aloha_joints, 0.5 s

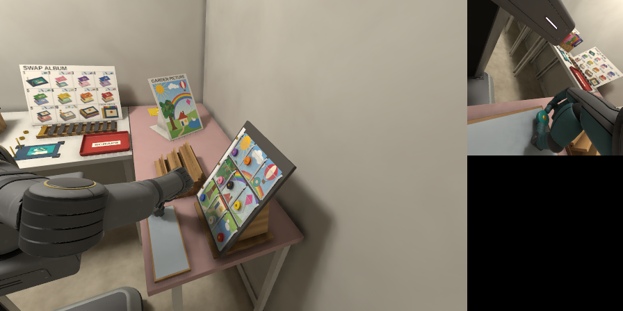R joints 54 78 63 112 -43 56 -96, 350 89 21, -1 1 -100, -57 82 1, 11, tips 14 22 90, 14 55 91, 6 37 57. Torso joints 579. Base. Camera 333 -450 611, 39 73 -56, 91 -40 11
[0.946, 1.360, 1.091, 1.947, -0.758, 0.970, -1.668, 0.14, 0.014, 0.022, 0.090, 0.014, 0.055, 0.091, 0.006, 0.037, 0.057, 0.579, 0.000, 0.000, 0.000]

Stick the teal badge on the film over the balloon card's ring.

[1.026, 1.292, 1.174, 1.954, -0.745, 0.999, -1.721, 0.09, 0.015, 0.025, 0.089, 0.016, 0.052, 0.090, 0.005, 0.037, 0.056, 0.579, 0.000, 0.000, 0.000]
